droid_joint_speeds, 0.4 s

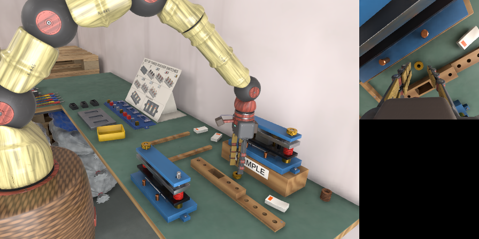R joints -3 34 29 73 1 44 16, 699 34 58, 0 1 -100, -23 -97 -1, 48. Torso joints 299. Base. Camera 248 -696 570, 28 88 -38, 96 -29 2

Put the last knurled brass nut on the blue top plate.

[0.00, 0.06, 0.02, -0.02, 0.00, -0.06, 0.00, 0.64, 0.000, 0.000, 0.000, 0.000]
